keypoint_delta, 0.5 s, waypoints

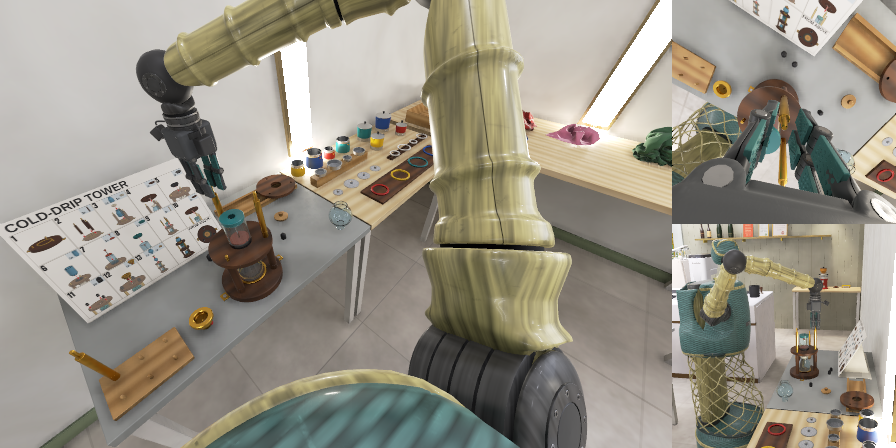R -305 358 521, 0 100 0, 47 0 88, 25. Camera 670, 0 68 73, 100 0 0

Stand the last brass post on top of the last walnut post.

R471471452498500496502500504
